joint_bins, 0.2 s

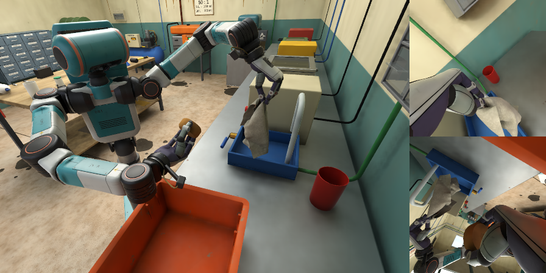R joints 89 -3 -83 49 -12 81 -76, 477 257 283, -45 69 57, -53 31 -79, 60, tips 15 11 122, 20 86 123, 3 86 123, -13 82 120, -28 82 106. L joints 11 122 1 96 97 -67 50, 470 527 322, 2 -4 -100, -78 -62 1, 0, tips 16 -41 123, 22 -53 121, 4 -47 123, -12 -47 120, -28 -49 106. Torso joints 348. Camera 958 120 596, -78 29 -56, 37 93 -4

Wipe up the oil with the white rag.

128 128 128 128 128 128 128 126 127 128 127 129 129 128 128 128 128 128 128 128 128 128 128 88 143 153 114 136 140 137 1 128 128 128 128 128 128 128 128 128 128 128 128 128 128 128 128
